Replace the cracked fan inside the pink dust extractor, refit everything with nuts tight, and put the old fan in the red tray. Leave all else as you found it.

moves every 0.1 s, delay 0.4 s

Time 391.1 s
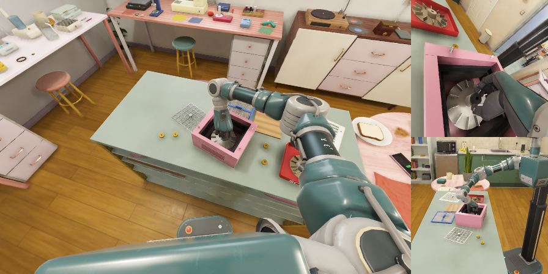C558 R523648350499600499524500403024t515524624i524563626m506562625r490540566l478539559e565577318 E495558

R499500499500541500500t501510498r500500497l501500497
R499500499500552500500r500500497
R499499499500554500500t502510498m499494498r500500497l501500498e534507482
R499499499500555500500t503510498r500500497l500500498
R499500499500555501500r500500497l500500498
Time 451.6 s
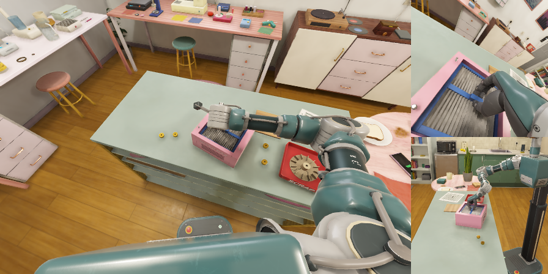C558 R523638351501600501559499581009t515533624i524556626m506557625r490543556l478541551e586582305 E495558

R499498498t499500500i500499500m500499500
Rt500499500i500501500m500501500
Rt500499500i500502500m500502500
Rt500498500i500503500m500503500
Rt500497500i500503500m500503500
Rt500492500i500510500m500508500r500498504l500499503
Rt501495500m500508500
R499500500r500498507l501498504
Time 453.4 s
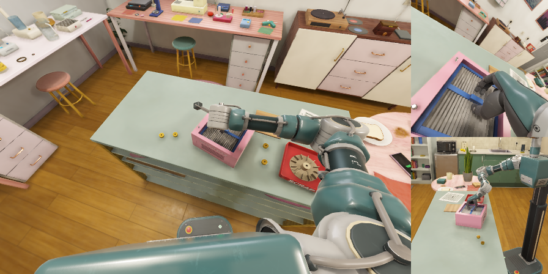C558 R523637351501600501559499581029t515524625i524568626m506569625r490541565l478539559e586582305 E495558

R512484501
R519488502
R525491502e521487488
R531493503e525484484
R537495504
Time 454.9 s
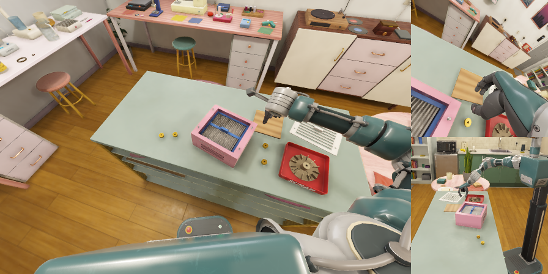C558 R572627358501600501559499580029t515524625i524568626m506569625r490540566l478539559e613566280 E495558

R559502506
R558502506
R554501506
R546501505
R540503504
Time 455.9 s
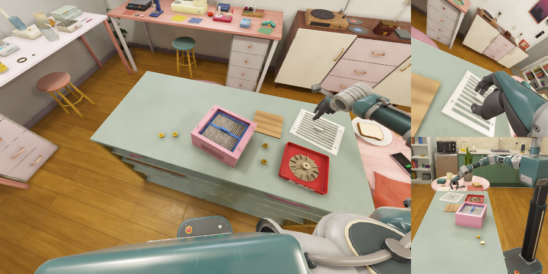C558 R630631365500600500560500580029t515525625i524568626m506569625r490540566l478539559e620558264 E495558

R518515501e495506511
R516518501e494507512
R513520501500501500500
R510521500
R506522499
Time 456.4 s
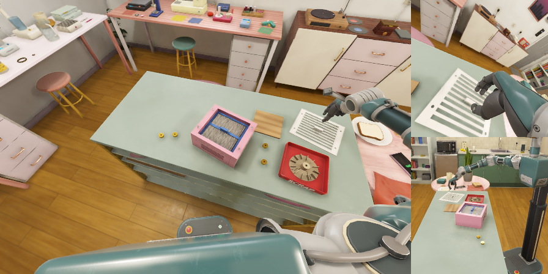C558 R646638366500600500560500580029t515525625i524568626m506569625r490540566l478539559e618562269 E495558

R503522499
R501519499
R499513499
R499508498
R498504498
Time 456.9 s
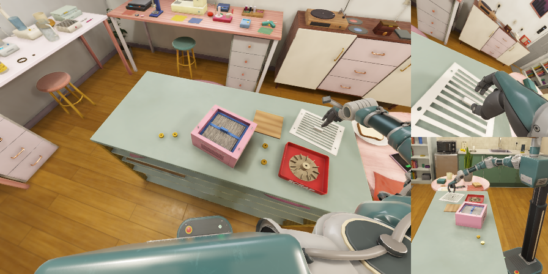C558 R652650367500600500561500579029t515525625i524568626m506569625r490540566l478539559e615567274 E495558

R498501499
hold
hold
hold
hold
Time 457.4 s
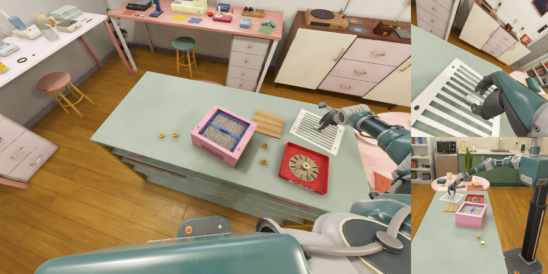C558 R652655367500600500561500579029t515525625i524568626m506569625r490540566l478539559e614570276 E495558

hold
R498498497
hold
R498498498
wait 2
R498504498t500506500i500493500m501495500
R499509498
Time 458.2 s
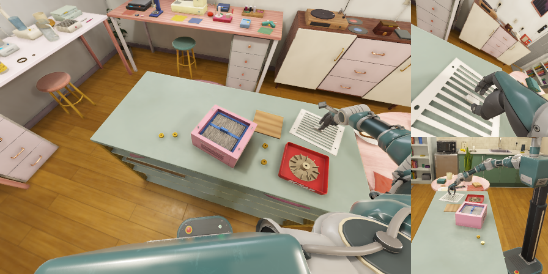C558 R652655367500600500561500579029t515525625i524568626m506569625r490540566l478539559e614570276 E495558

R499510498t500506500i500493500m500495500
R499509498t500505500i500493500m500495500
R498506498t500505500i500493500m500495500
R498503498t500500499i500493499m500495500
Ri499498499m500495500
Rt500504499i499495499m500499500
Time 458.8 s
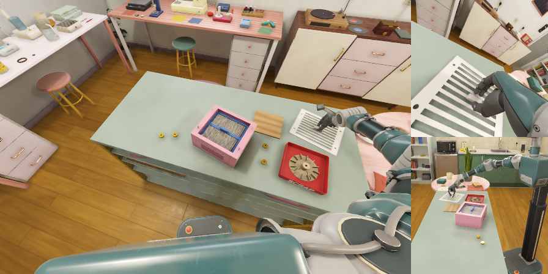C558 R652658367500600500561500579016t515531625i524561626m506563625r490540566l478539559e613571277 E495558

Rt500511498i499494498m500499499r500500499l501500499
Rt501516496i498492497m499497497r500500497l501500497
Rt501518495i498491497m499495497
Ri498490497r500500497l500500497
Rr500500497
Rl500500498
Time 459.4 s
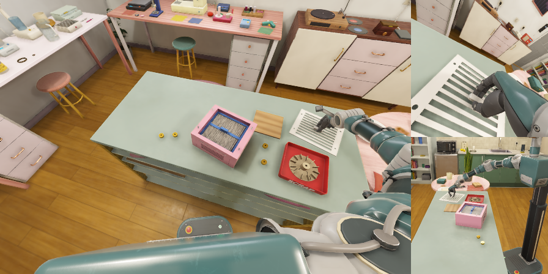C558 R652660367500600500561500579011t515531625i525557626m507558625r490540565l479539559e612573278 E495558

Ri497490496r500500497l501501498
hold
Rr500500497l500501498
R498494498
R498487498
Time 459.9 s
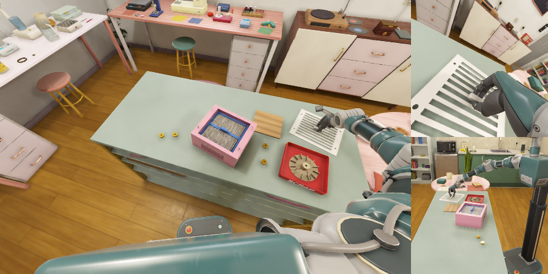C558 R652660367500600500561500579010t515532625i525557627m506558625r491540560l479540554e612573278 E495558

R498476499t502516495r499501499l500501498
R496468499
R494466498
R491468498t503516495m500494497r500502499
R488471497
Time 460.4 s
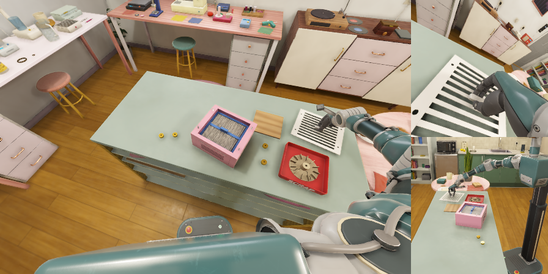C558 R652657366500600500561500579010t514533625i524557626m506559625r491540558l479541552e613571276 E495558

R486473497
R484476497
R482478497500499500500
R479480497
R477482496
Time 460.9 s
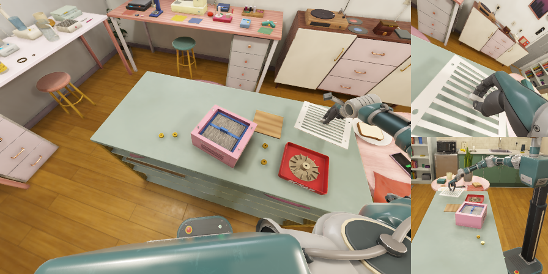C558 R647640366500600500561500579010t514533625i524557626m506558625r490542556l478542551e618562269 E495558

R475485496
R474487496500499500500
R470489496
R467490495
R464492494t504516495r500501500
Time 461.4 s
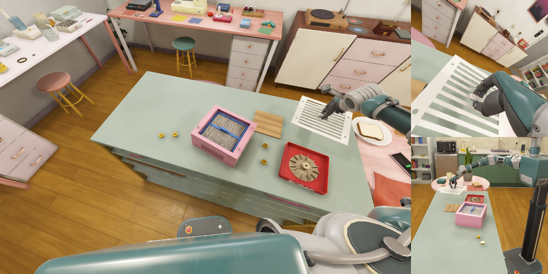C558 R637630365500600500561500580010t514533625i524557626m506559625r490542556l478542551e620558265 E495558

R460493494500499500500
R451494493
R443493492500499501500e498501508
R438493492e496502513
R438492492e494506517
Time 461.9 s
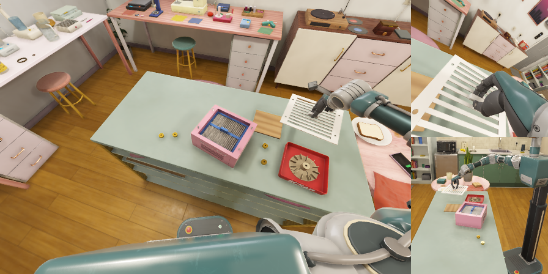C558 R619626363501600500560499580010t515532625i524557626m506558625r490543556l478542551e621557263 E495558

R437493491499499500500e492508521
R438492492e490510524
R438492492e487510528
R438493491e485510530
R438493491500499501500
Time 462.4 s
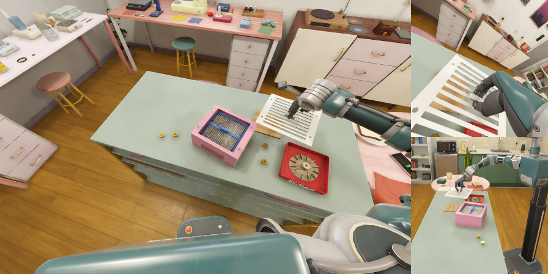C558 R588623359500600500559500581010t515532625i524557626m506558625r490543556l478542551e618559270 E495558

R438493492
R441494492
R445495492
R451497493500499500500e472509530
R456499494e473507526
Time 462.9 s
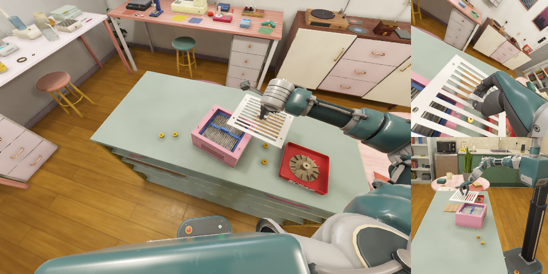C558 R555619355500600500558500582010t515532625i524557626m506558625r490543556l478542551e609566287 E495558

R463503494e475508521
R468506495e477509517
R476509496
R483510497
R490511497
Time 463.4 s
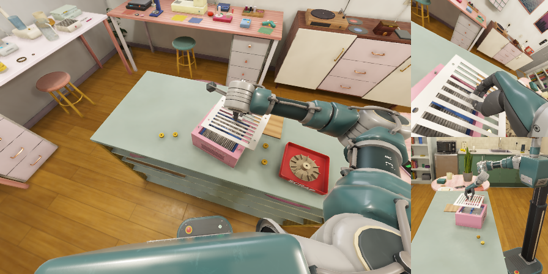C558 R532618353500600501557499582010t515532625i524557626m506558625r490543556l478542551e597571301 E495558

R495509498
R498506499
R499503499
R499501499
hold
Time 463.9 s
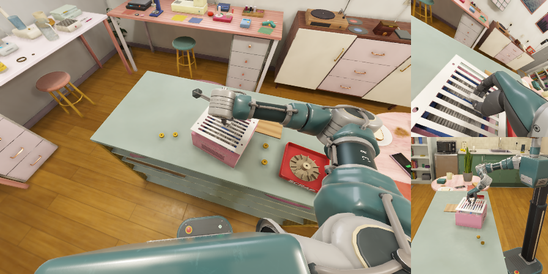C558 R523624351500600501557499582010t515532625i524557626m506558625r490543556l478542551e587576307 E495558

hold
hold
hold
R500499499
R500500500
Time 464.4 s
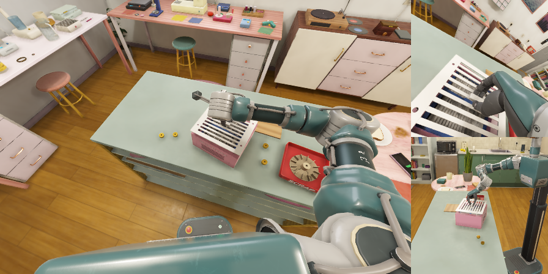C558 R522625352500600500557500582010t515532625i524557626m506558625r490543556l478542551e587576306 E495558

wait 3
R499501498500501500500
R500504498500502501500
R500504498500502501500
R500502499500502501500
hold
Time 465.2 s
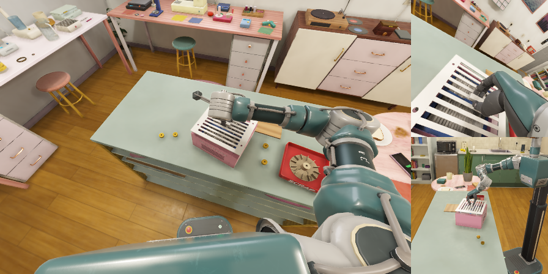C558 R523626352500600500557500582010t515532625i524557626m506558625r490543556l478542551e587576306 E495558

R499500499
hold
hold
R499500499
R499501499500501500500
